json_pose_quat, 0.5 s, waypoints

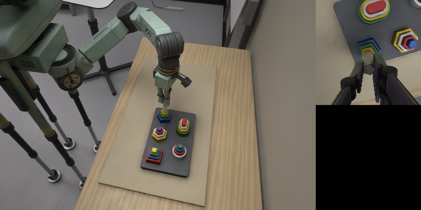R 660 -70 157, -1 -1 -100, -34 -94 1, 14. Base. Camera 724 -618 820, -10 61 -79, 98 17 0
{"arm": {"position": [0.660, -0.070, 0.157], "rotation": [0.005, 0.985, -0.174, -0.005], "gripper": 0.014}, "base": [0.000, 0.000, 0.000]}

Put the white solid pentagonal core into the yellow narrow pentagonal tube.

{"arm": {"position": [0.660, -0.070, 0.144], "gripper": 0.008}}
